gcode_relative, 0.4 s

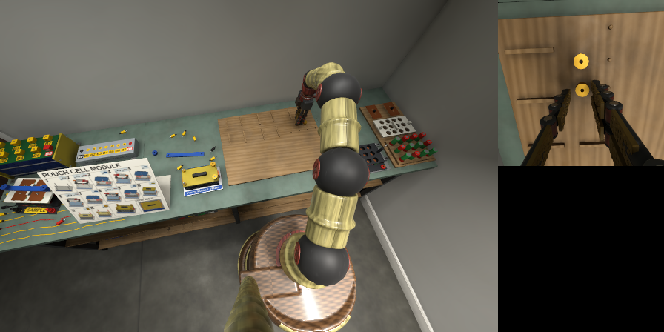R 764 -177 58, 0 0 -100, -99 -11 0, 33. Camera 44 183 943, 44 -4 -89, -9 -100 0

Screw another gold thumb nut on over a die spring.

G91 G1 X-1.9 Y-0.5 Z-21.0
